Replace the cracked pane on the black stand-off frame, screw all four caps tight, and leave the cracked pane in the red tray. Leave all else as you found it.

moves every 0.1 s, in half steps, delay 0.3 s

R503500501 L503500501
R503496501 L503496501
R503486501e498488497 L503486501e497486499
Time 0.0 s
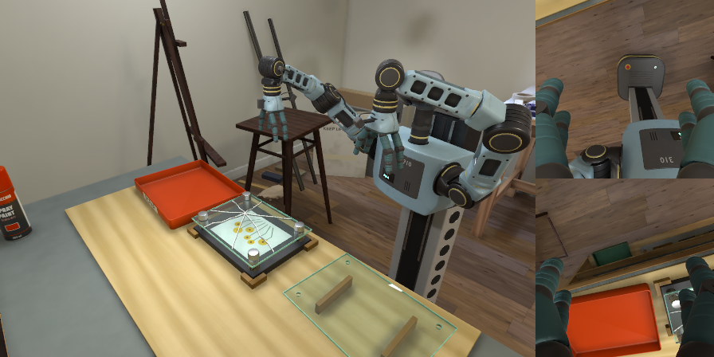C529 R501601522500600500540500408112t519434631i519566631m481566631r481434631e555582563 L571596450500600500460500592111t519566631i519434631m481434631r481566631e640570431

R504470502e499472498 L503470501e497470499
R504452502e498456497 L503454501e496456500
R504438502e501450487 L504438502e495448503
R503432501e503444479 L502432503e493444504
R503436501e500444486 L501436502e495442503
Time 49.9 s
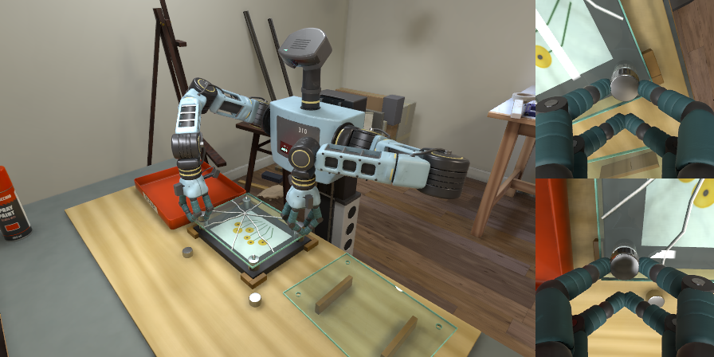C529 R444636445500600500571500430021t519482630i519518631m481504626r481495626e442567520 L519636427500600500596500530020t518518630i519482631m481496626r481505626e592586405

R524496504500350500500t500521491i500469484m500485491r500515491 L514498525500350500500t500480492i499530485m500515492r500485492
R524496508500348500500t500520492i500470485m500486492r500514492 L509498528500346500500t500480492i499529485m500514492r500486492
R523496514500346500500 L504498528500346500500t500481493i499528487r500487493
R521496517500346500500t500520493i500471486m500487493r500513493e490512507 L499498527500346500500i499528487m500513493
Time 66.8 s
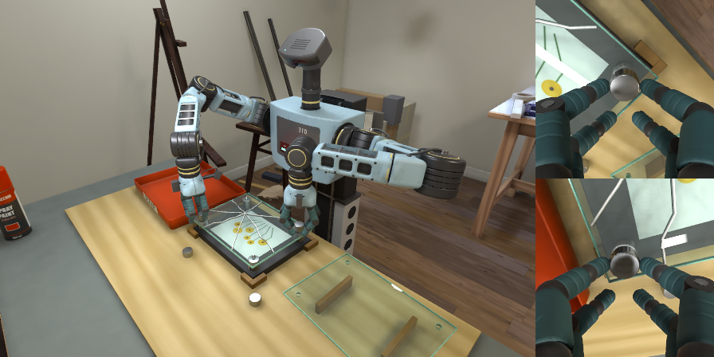C529 R443636446500600500546500411025t519480631i519521631m481516631r481482631e442565522 L517635427500600500599500486026t519521630i519479631m481484630r481516630e589585405

R518498491500372500500 L521498510501368502500t500484494i500526489m500512494r500488494e522500507
R522498493500358500500 L521498515500356500500e518500505
R524498496500352500500 L519498519500350500500
R525498503498348501500 L517498522500346500500m500512494r500488494
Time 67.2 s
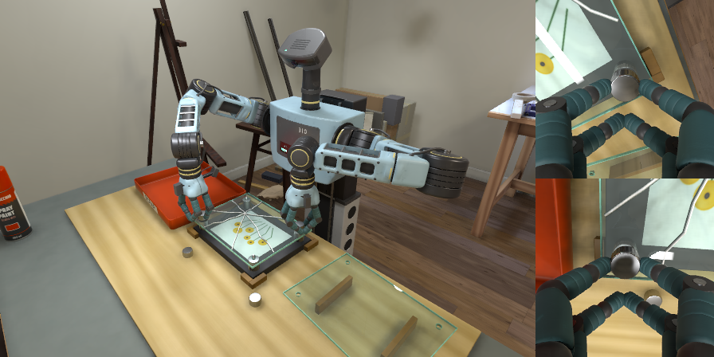C529 R444636444500600500578500437021t519482631i519519631m481505626r481493626e441567520 L518636427500600500596500528021t519519630i519481630m481494626r481505626e591585405

R524498508498348501500 L512498526500346500500
R523498514500348500500 L509498528500346500500
R521498517500348500500e490512507 L501498528500346500500e491488497
R517498522500348500500 L497498528501346502500e487482499
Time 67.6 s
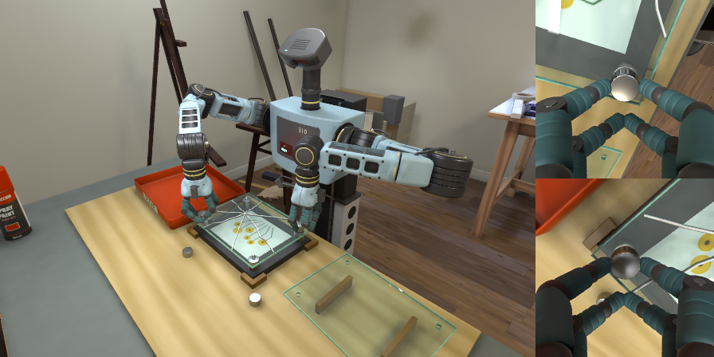C529 R448636443500600500599500515021t519482630i519519631m481505626r481494626e440571519 L521635430499600500544501590021t519519630i519481631m481494626r481505626e594585406

R514498525500350500500 L491498527501346502500
R507498526500350500500 L487498525501346502500
R501498528500348500500 L483498521503346501500
R497498528498348501500 L479498516503346501500e472480497
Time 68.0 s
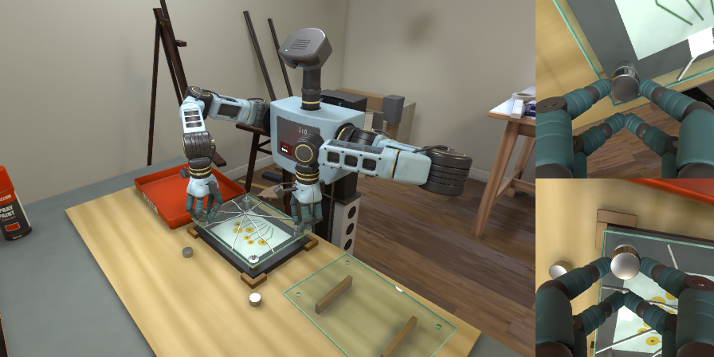C529 R451636445500600500554500584021t519482630i519519631m481505626r481494626e438573521 L521635433499600499461500592021t519519630i519481631m481494626r481505626e593584406

R491498527498348501500 L477498512502346499500
R487498525498348501500 L476498506500346500500
R484498523500350500500 L477498501500344500500
R479498519500350500500e488514515 L478498495500344500500e481482500
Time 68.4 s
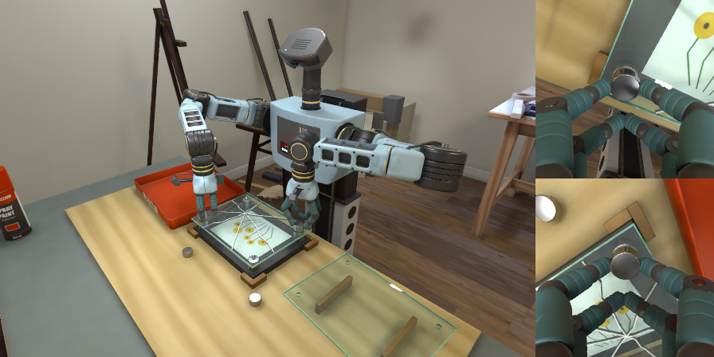C529 R452636449500600500473500596021t519482630i519519631m481505626r481494626e435575524 L519635436500600500405500530021t519519630i519481631m481494626r481505626e589581405

R475498514500348500500e490512511 L480498491500346500500e486486500
R475498509500348500500 L482498488500346500500e489484502
R473498503498348501500 L486498483500346500500e494488502
R475498497498350501500 L490498480498346501500e501490502
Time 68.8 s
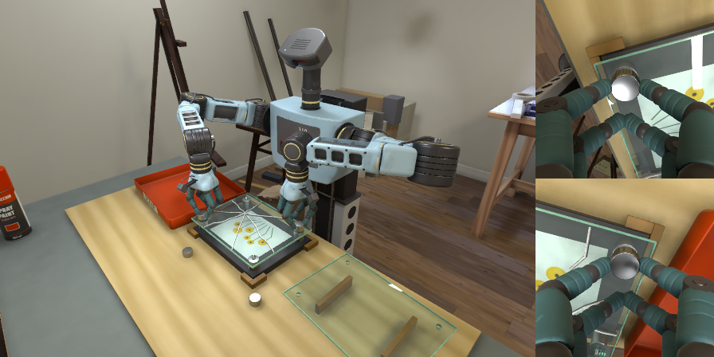C529 R449636452500600500410500544021t519482630i519519631m481505626r481494626e433578527 L515635436500600500415500447021t519519630i519482631m481494626r481505626e585578405

R476498492498350501500 L496498479498346501500e508494502
R480498487500350500500 L500498478498346501500e511498502
R482498483500348500500 L506498480500346500500e514500503
R487498480500348500500 L511498481500346500500e518504502
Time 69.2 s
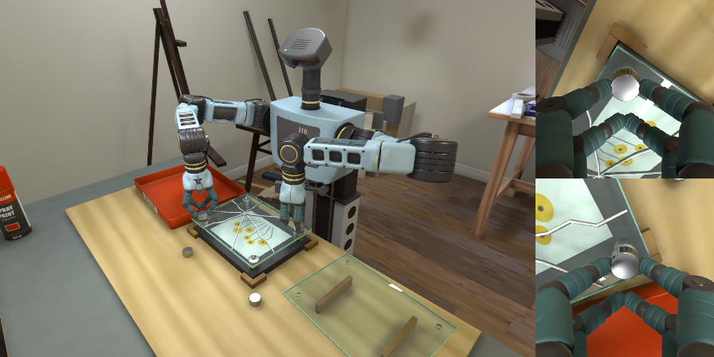C529 R445635452500600500407500462021t519482631i519519631m481505626r481494626e431580528 L513635433500600500484500401021t519519630i519482631m481494626r481505626e584576405

R494498483498374501500 L512498485500370500500e518502502
R498498489498418501500 L509498492500416500500
R500498496
hold
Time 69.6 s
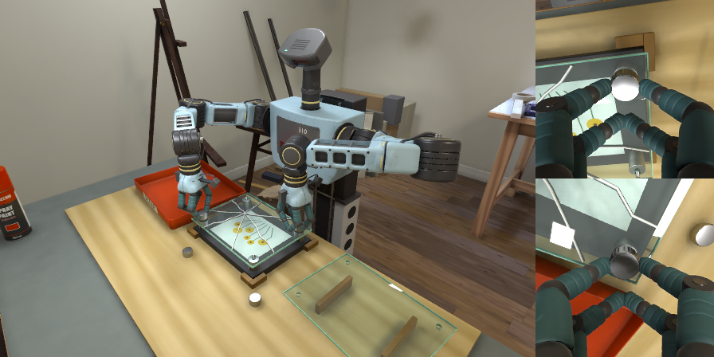C529 R443635450500600500466500406021t519481631i519519631m481505626r481494626e432583526 L514635429500600500564500423021t519519630i519482631m481494626r481505626e586576406

hold
hold
hold
R499498503500502500500t499514495i500479492m500491496r500509496 L501498502500502500500t500488496i500520492m500509496r500491496
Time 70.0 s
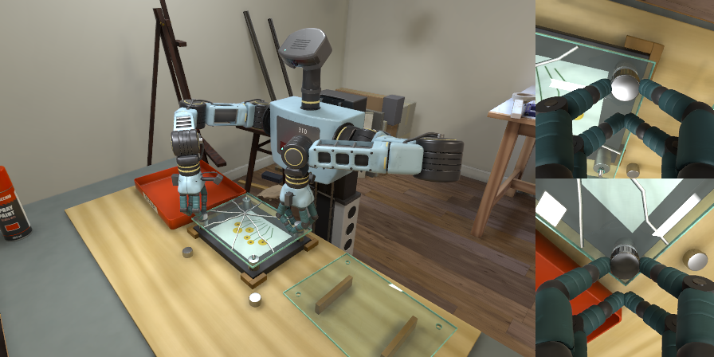C529 R442635448500600499492499400021t519482631i519519631m481505626r481494626e432583525 L514635428500600500582500442021t519519630i519482631m481494626r481505626e588577406

R500498504502506499500t500505499i500493498m500497499r500503499 L500500504500506500500t500496499i500507498m500503499r500497499
R502498506502522499500t500499500i500501500m500501500r500499500 L499500506500520500500t500501500i500499500m500499500r500501500
R502498511500542500500t500497500i500503500m500503500r500497500 L495500508498542501500t500503500i500497500m500497500r500503500
R505498516500580500500t500495500i500505500m500505500r500495500 L493500512498580501500t500505500i500495500m500495500r500505500
R509498521500616500500t500493500i500507500m500514503r500488503 L490500518498616501500t500507500i500494499m500487502r500513502
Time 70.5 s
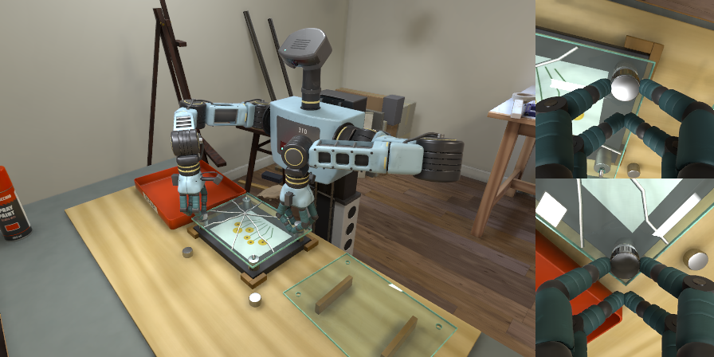C529 R442635448500600500490500401023t519481631i519520631m481505627r481493627e432583525 L514635428500600500581500441023t519520630i519481631m481494627r481506627e588577406

R514498522500642500500t500495500i500505500m500515503r500487503 L492498524499642498500t500505501i500495500m500486503r500515503e478496495
R517498520500654500500t500498500i500502500m500514503r500488503 L494498528499652498500t500501501i500498500m500487503r500513503e479494497
R523498516500658500500m500509502r500492502 L500498529499658498500r500509502e483498496
R524500511500658500500i500499500r500495501 L506498527500658500500m500495501e492502498
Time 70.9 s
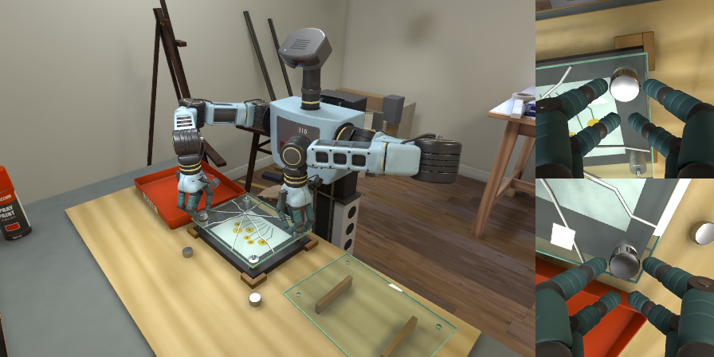C529 R443635450500600500447500415035t519475631i519525631m481513628r481485628e432583526 L513635430499600500546500411034t519526630i519475631m481486628r481514628e586577406

R526500507500658500500m500503501 L512500526500660500500m500497501r500503501e499504498
R526498500500660500500 L517500522500660500500
R526498495500660500500e513478487 L519500519500660500500
R522498490500660500500r500499500e515478483 L521498515500658500500
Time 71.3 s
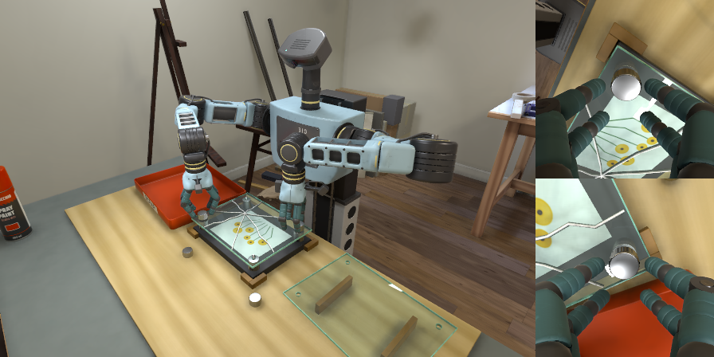C529 R446635453500600500401500487037t519474631i519526631m481524631r481476631e431581528 L513635434500600500462500408035t519526631i519474631m481476630r481524630e584577405

R519498485500660500500e519478481 L524498508500658500500
R515500483500652500500 L525500505497650499500
R508500487500610500500 L518500502498610501500
R506498494500562500500 L511500502500564500500
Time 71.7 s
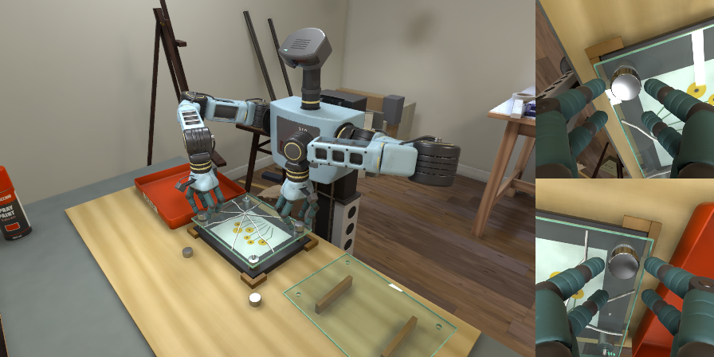C529 R450635451500600500427500569036t519474631i519526631m481525631r481475631e433577527 L516635436500600500404500472035t519526631i519474631m481474631r481526631e585578405

hold
hold
L499498503
hold
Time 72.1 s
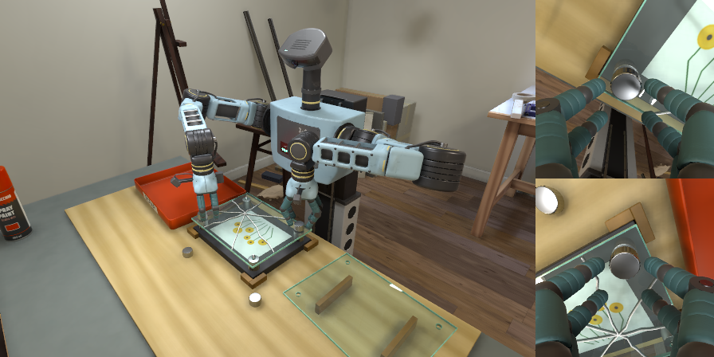C529 R452635449500600500477500597036t519474631i519526631m481525631r481474631e435575524 L519635436499600500404499529035t519526631i519474631m481474631r481526631e589581405

hold
R499500503498500501500t500511500i500489500m500490500r500510500 L499498503497498499500t500490500i500510500m500510500r500490500
R500500504498498501500t500504499i500493498m500494499r500506499 Lt500495499i500507499m500507499r500493499
R499500506t500503500i500496500m500496500r500503500 L499498503t500496500i500504500m500504500r500496500
R499500506498496501500m500495500r500504500 L501498502500496500500m500505500r500495500
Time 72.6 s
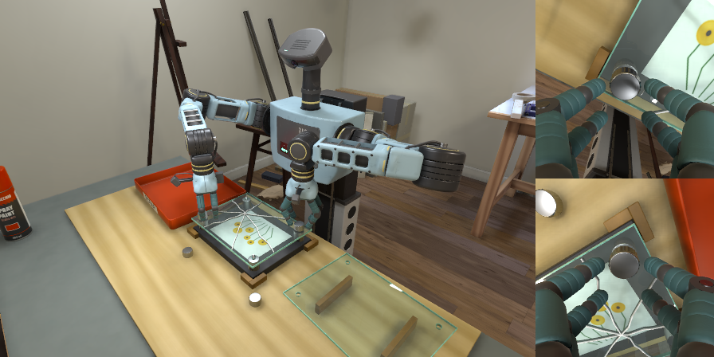C529 R452635449500600500478500598036t519474631i519526631m481525631r481475631e435575524 L519635436500600500405500531035t519526631i519474631m481475631r481525631e589581405

R500500504500494500500t500499500 L499498503500494500500t500494498i500508498m500507498r500493498
R500500504500488500500 L499498503500488500500t500487496i500518494m500516494r500484494
R498500508500470500500t500504499i500493498m500495498r500504499 L496498505500470500500t500481493i500526489m500523489r500477489
R496498512500446500500t500512497i500483494m500487494r500513495 L493498504500448500500m500518491r500482491e490488499
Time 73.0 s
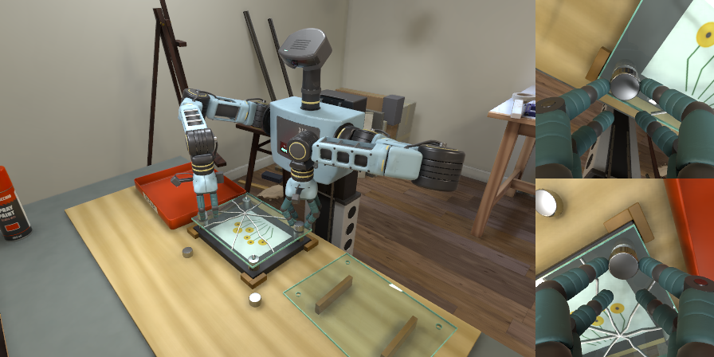C529 R452635449500600500477500597027t519478631i519521631m481518631r481481631e435575524 L519635436500600499404500529026t519521631i519479631m481482631r481518631e588581405

R494498516500410500500t500517494i500475489m500479489r500521490 L488498503500414500500t500481493i500526488m500512494r500487494e486484500
R489498519500380500500t500517494i500475489m500480490r500520490 L482498502498384501500t500487496i500519493m500505499r500495499e478480500
R483498518500360500500t500518493i500474488m500486493r500514493 L481498496498366501500t500485495i500521491m500507497r500493497e481480500
R479498516500350500500 L481498493498356501500t500483494i500524490m500510495r500490495
